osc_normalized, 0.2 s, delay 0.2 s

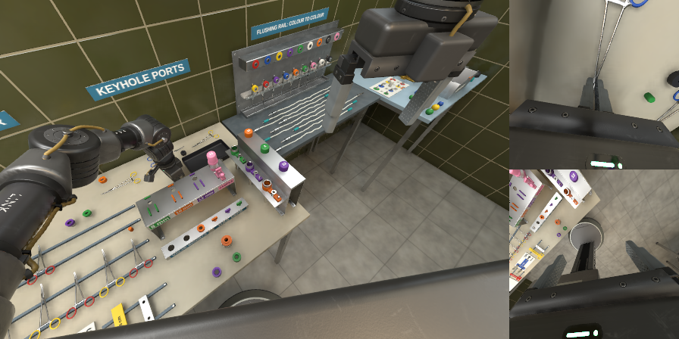R 327 -205 522, 0 0 -100, 0 -100 0, 110. L 632 241 12, 0 0 -100, 76 65 0, 5. Base. Camera 124 -11 700, 61 -9 -79, -14 -99 0

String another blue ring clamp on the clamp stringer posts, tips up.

[0.000, 0.000, 0.000, 0.000, 0.000, 0.000, -1.00, 0.030, 0.036, 0.005, 0.000, 0.000, -0.125, 0.99, 0.000, 0.000, 0.000]
